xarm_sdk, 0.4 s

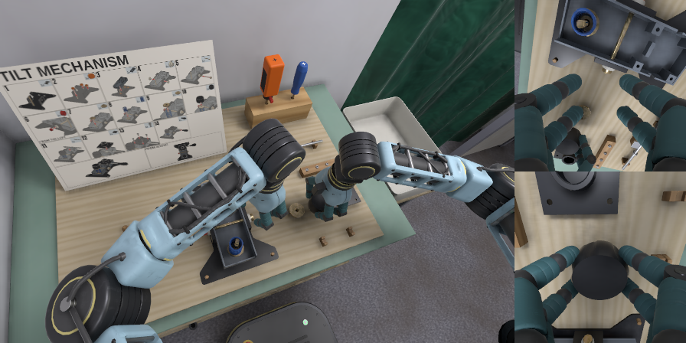R 422 -117 74, 0 0 -100, -100 0 0, 35, tips 19 -27 130, 19 25 131, -19 26 131, -19 -27 131. L 431 58 152, 0 0 -100, 94 34 0, 35, tips 19 26 131, 19 -25 131, -19 -26 131, -19 26 131. Base. Camera 253 182 692, 42 -25 -87, -33 -94 11
right.set_servo_cartesian([421.5, -117.0, 73.8, -179.8, 0.0, -90.1])
right.set_gripper_position(270)
right.move_thumb(18.8, -26.6, 130.4)
right.move_index(18.6, 25.1, 130.8)
right.move_middle(-18.6, 26.3, 130.6)
right.move_ring(-18.6, -26.9, 130.9)
left.set_servo_cartesian([431.3, 57.7, 152.4, 179.8, 0.2, 109.9])
left.set_gripper_position(264)
left.move_thumb(18.5, 25.6, 131.1)
left.move_index(18.6, -25.3, 130.9)
left.move_middle(-18.6, -25.8, 131.3)
left.move_ring(-18.6, 25.8, 131.3)
base.move(0.0, 0.0, 0.0)

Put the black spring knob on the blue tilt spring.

right.set_servo_cartesian([421.7, -123.1, 78.3, -179.9, -0.1, -90.1])
right.set_gripper_position(153)
right.move_thumb(18.5, -13.2, 126.9)
right.move_index(18.6, 2.6, 123.3)
right.move_middle(-18.6, 5.8, 124.1)
right.move_ring(-18.6, -5.5, 124.3)
left.set_servo_cartesian([431.1, 51.1, 148.1, 179.7, 0.2, 109.8])
left.set_gripper_position(267)
left.move_thumb(18.5, 26.1, 131.2)
left.move_index(18.6, -25.6, 131.0)
left.move_middle(-18.6, -26.0, 131.3)
left.move_ring(-18.6, 25.7, 131.3)
base.move(0.0, -0.1, 0.0)
